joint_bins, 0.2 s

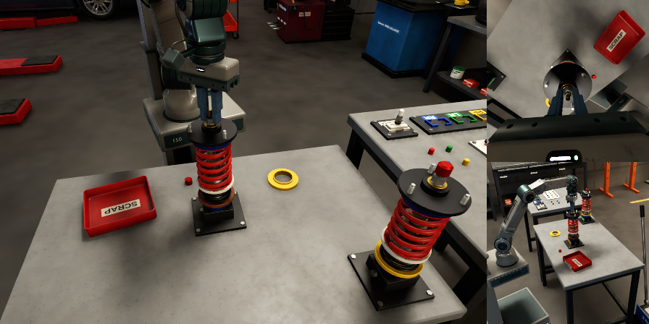R joints 27 27 31 70 -14 87 -126, 597 -74 299, -1 -1 -100, -79 -61 1, 18. Torso joints 372. Base. Camera 1134 -256 618, -71 34 -62, 43 90 0

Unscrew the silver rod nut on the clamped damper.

137 129 143 130 120 127 54 1 128 128 128 128
